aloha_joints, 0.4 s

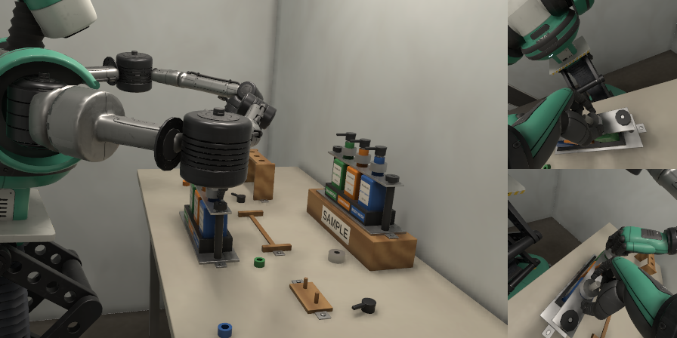R joints 93 54 -86 110 114 -64 -37, 414 -82 944, -12 -1 -99, 1 100 -1, 30, tips 14 16 124, 15 78 125, 7 43 73, -10 40 62, -22 40 56. L joints 102 16 -99 70 125 -110 -117, 448 69 946, -2 14 -99, 100 5 -1, 14, tips 20 -27 124, 17 -67 125, 6 -46 61, -10 -43 56, -22 -42 51. Torso joints 232. Base. Camera -45 -1045 1293, 48 83 -27, 87 -49 6
[1.787, 0.286, -1.729, 1.225, 2.180, -1.928, -2.047, 0.15, 0.020, -0.027, 0.124, 0.017, -0.067, 0.125, 0.006, -0.046, 0.061, -0.010, -0.043, 0.056, -0.022, -0.042, 0.051, 1.617, 0.950, -1.497, 1.928, 1.986, -1.125, -0.651, 0.31, 0.014, 0.016, 0.124, 0.015, 0.078, 0.125, 0.007, 0.043, 0.073, -0.010, 0.040, 0.062, -0.022, 0.040, 0.056, 0.232, 0.000, 0.000, 0.000]

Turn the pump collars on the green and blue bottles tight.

[1.785, 0.277, -1.727, 1.215, 2.177, -1.919, -2.054, 0.00, 0.007, -0.047, 0.117, 0.019, -0.046, 0.117, 0.006, -0.045, 0.062, -0.010, -0.043, 0.056, -0.021, -0.041, 0.051, 1.590, 0.748, -1.453, 1.696, 2.118, -1.462, -1.150, 0.23, 0.015, 0.023, 0.124, 0.015, 0.070, 0.125, 0.007, 0.044, 0.073, -0.010, 0.040, 0.065, -0.021, 0.040, 0.059, 0.232, 0.000, 0.000, 0.000]
